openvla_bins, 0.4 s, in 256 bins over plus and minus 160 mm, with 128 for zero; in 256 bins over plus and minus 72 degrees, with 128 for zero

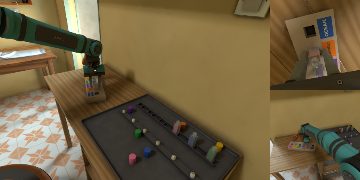R -232 -26 893, -5 86 51, -94 12 -31, 34. Camera 1278, 5 -86 -51

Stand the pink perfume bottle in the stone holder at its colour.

150 98 93 129 126 126 93
